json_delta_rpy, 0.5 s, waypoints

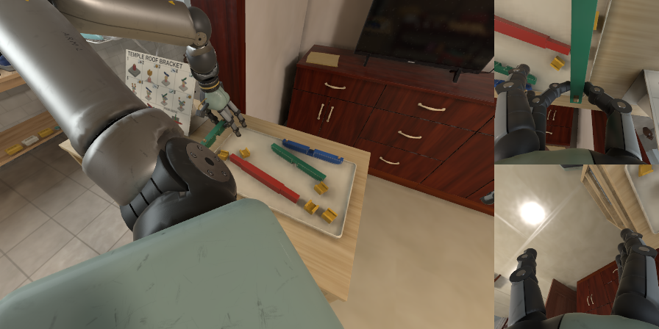R 591 -11 294, 0 0 -100, 0 100 0, 126, tips 0 -75 145, 23 74 147, 0 74 147, -23 74 147. L 248 634 174, 16 6 -99, -63 77 -5, 13, tips 0 17 144, 23 -77 145, 0 -14 145, -23 -78 145. Base. Head 65 48. Camera 87 75 599, 28 60 -75, 91 -42 0

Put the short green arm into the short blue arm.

{"right": {"position": {"x": 0.1, "y": -0.5, "z": 0.1}, "rotation": {"roll": 0.0, "pitch": -0.1, "yaw": 0.0}}, "left": {"position": {"x": -145.7, "y": 129.9, "z": 38.8}, "rotation": {"roll": -0.1, "pitch": 0.5, "yaw": -1.5}, "grip": 0.00, "thumb": {"thumb_x": 0.0, "thumb_y": -22.1, "thumb_z": -10.1}, "index": {"index_x": 0.0, "index_y": 0.1, "index_z": 0.1}, "middle": {"middle_x": 0.0, "middle_y": 33.5, "middle_z": -19.5}, "ring": {"ring_x": 0.0, "ring_y": -0.5, "ring_z": -0.2}}, "base": {"forward": -0.1, "left": 0.0, "turn_left": 0.0}}
